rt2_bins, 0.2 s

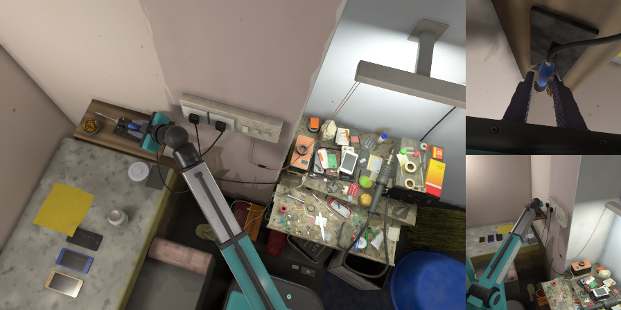R 567 720 933, 20 78 -59, -97 7 -24, 29. Camera 134 214 2075, 36 11 -93, 30 -96 0

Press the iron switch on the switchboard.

0 126 126 138 128 128 128 196
